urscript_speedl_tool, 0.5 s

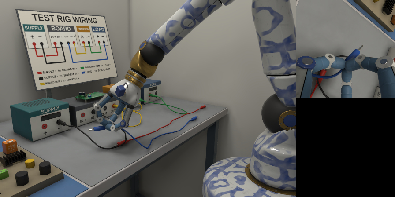R -122 254 661, -52 83 -21, -69 -27 67, 1, tips 0 -9 133, 6 4 129, -8 7 133. Base. Camera 323, 0 25 97, 100 0 0

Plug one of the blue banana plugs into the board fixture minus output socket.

speedl(in_tool([-0.180, 0.164, -0.050, -0.45, -0.26, 0.78]), a=5)
rq_move(255)
set_thumb([0.000, 0.002, -0.001])
set_index([-0.002, -0.001, -0.001])
set_middle([0.002, 0.000, -0.001])
set_base([0.000, 0.000, 0.000])
